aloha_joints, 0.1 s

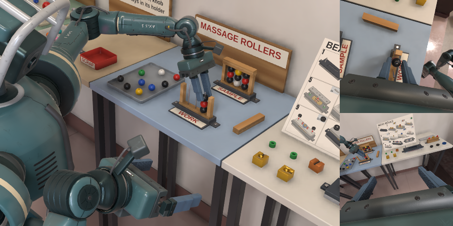R joints 50 58 -5 141 -91 76 23, 374 -157 274, 62 66 -42, 73 -68 0, 110. L joints -40 96 44 94 -72 73 -34, 454 459 84, 31 -27 -91, -65 -76 0, 27. Torso joints 277. Base. Camera 385 -776 820, -2 84 -55, 100 5 4
[-0.705, 1.673, 0.764, 1.639, -1.256, 1.272, -0.597, 0.24, 0.870, 1.017, -0.096, 2.456, -1.594, 1.327, 0.394, 1.00, 0.277, 0.000, 0.000, 0.000]

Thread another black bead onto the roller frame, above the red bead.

[-0.704, 1.674, 0.764, 1.639, -1.256, 1.273, -0.597, 0.31, 0.870, 1.017, -0.096, 2.456, -1.594, 1.327, 0.394, 1.00, 0.277, 0.000, 0.000, 0.000]
